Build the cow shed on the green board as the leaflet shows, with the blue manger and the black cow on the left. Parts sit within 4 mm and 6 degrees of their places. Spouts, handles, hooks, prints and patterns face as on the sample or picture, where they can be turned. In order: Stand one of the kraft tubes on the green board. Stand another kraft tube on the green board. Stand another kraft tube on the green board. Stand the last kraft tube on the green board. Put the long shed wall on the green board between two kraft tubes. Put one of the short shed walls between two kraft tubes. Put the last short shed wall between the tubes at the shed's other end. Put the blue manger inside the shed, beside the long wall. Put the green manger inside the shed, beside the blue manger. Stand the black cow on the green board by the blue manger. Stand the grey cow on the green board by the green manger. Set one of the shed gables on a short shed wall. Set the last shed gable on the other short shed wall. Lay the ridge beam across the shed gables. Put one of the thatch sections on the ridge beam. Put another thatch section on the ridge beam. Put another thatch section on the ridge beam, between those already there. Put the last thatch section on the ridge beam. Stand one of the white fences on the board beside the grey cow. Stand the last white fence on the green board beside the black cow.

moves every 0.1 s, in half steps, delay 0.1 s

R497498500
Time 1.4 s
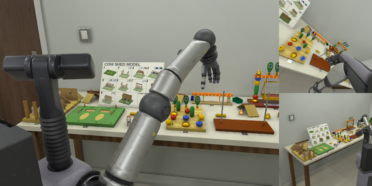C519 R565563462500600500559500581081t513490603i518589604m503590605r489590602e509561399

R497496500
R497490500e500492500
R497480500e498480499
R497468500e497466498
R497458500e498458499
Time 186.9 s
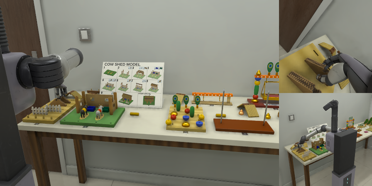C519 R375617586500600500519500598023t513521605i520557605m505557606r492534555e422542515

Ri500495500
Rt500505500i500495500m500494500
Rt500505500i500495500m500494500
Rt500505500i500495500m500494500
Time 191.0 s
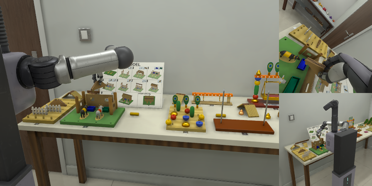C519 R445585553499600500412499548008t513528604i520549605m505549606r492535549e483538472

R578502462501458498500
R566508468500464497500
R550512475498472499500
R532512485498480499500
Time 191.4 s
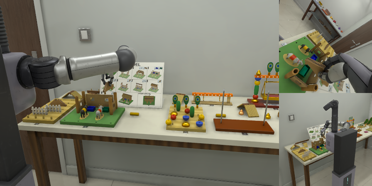C519 R458586547500600500403500526008t513528604i520549605m505549606r492535549e484539470

R515508491
hold
hold
hold
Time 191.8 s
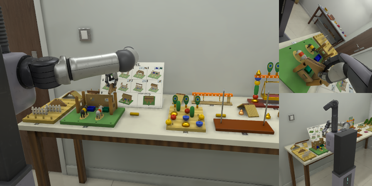C519 R461587546500600500402500520008t513528604i520549605m505549606r492535549e484540471

hold
Rt501506498
hold
hold
hold
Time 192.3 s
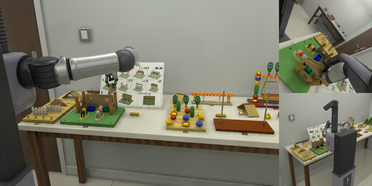C519 R461587546500600500402500520008t513528604i520549605m505549606r492535549e484540471

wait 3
R497498500
hold
hold
R496504499504498501500
R497510498506496502500
R497510498506496502500
R497508498
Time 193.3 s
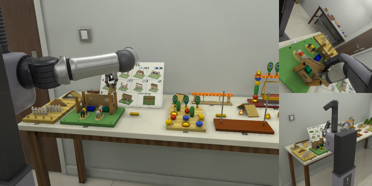C519 R461588546499600502402499518008t513528604i520549605m505549606r492535549e484540470

R497506498
R498508499
R498508499
R498508499
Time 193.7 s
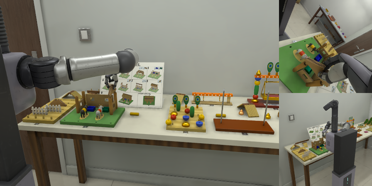C519 R461590546499600503402498518008t513528604i520549605m505549606r492535549e484541470

R497506500
hold
hold
hold
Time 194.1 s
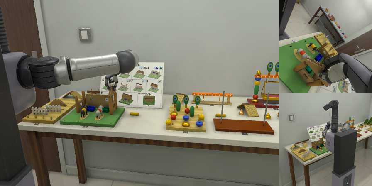C519 R461591546499600503402498518008t513528604i520549605m505549606r492535549e484541470

R498506499t501508498i499496499m500495498
R498512499t502518494i498491497m499490496
R498518499t503527488i498486494m499486492
R498516499t504529486i498485493m499485492r500501499
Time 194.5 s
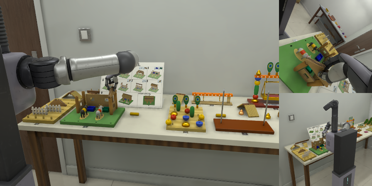C519 R461593546499600503402498518006t513530604i520549605m505548606r492535549e484541470

R498512499502500501500t504529486i497485493r500501498
Ri496486494
hold
hold
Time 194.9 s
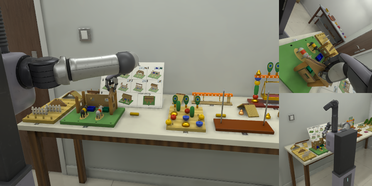C519 R461593546498600504402497518005t513530604i520548605m503548605r492536547e484542470

hold
Rt502516494i498493497m501493496
Rt499500500i499500500m500499500
Rt500498500i500501500m500501500
Rt500497500i501503500m499503500
Rt500497500i501504500m499504500
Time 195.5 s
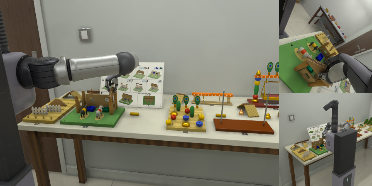C519 R461595546498600503402498518010t512527604i520550605m503549605r492536547e484542470

Rt500494500i500508500m500508500r500499502
Ri500506500m501507500r500499504
Rm502505500r500499504
Rm502502500r500499505
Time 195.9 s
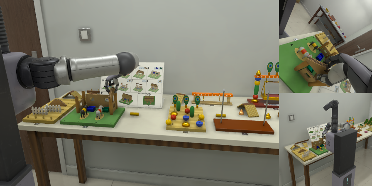C519 R461595546498600503402498518023t512521604i520557605m504557605r492535551e484542470

Ri500501500r500499504
Rr500499503
Rr500500502
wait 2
R498474499
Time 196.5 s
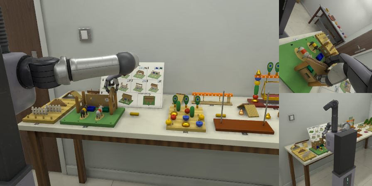C519 R461595546498600503402498518024t512521604i520558605m505558605r492534555e484542470

R497450500
R492426501501502498500e501484498
R482420504498508499500
R457442512500520500500
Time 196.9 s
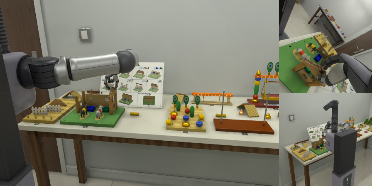C519 R460587546499600504402498518024t512521604i520558605m505558605r492534555e484539469

R431472520500534500500
R412500525499544502500
R405514527499548502500
R402520528499550502500
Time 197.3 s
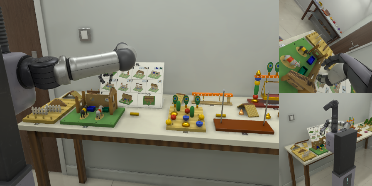C519 R450582549499600503407498537024t512521604i520558605m505558605r492534555e484538470

R402524528499550502500e492496519
R401524529502548501500e488494529
R401524529500548503500e482492539
R401524529500548503500
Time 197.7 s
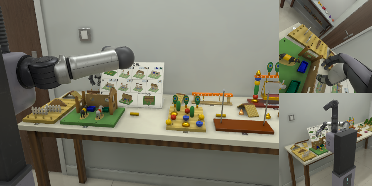C519 R434586554500600503421498561024t512521604i520558605m505558605r492534555e482536474

R404524529499550502500
R402524528499550502500
R402524528500550500500e451476569
R402526528502550501500e442484574
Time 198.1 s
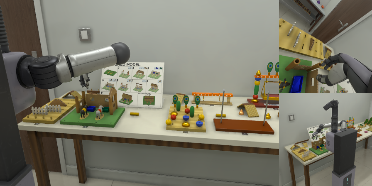C519 R418591559500600502441499581024t512521604i520558605m505558605r492534555e476532484

R404526529502550501500e435492576
R403524531500550503500e426500579
R403524531500550503500e418506578
R403524531500550503500e410512577
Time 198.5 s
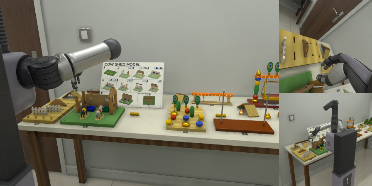C519 R402595564501600501466499594024t512521604i520558605m505558605r492534555e464531497

R404526529499550502500e403516572
R402526528500550500500e394522567
R402526528500550500500
R406526526502548501500
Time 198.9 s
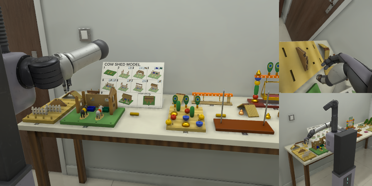C519 R386600569500600500494500600024t512521604i520558605m505558605r492534555e447534509

R415526525502544501500
R438532518502532501500
R464534510500520500500
R485526503
